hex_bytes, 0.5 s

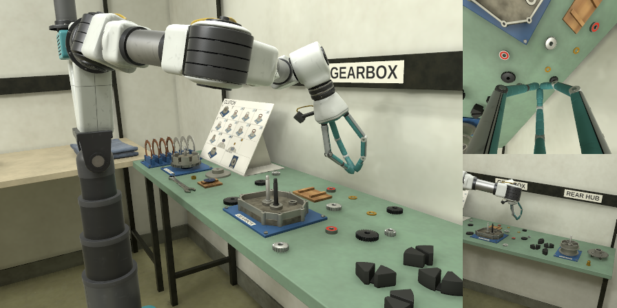R 296 271 951, 38 93 5, 79 -35 50, 1, tips 0 -8 199, 6 3 199, -6 3 199. Base. Camera 416, -1 22 97, 100 6 0

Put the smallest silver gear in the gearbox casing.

50F637ADE8156FD43EC8480077380388C84E80D77985380E800800800
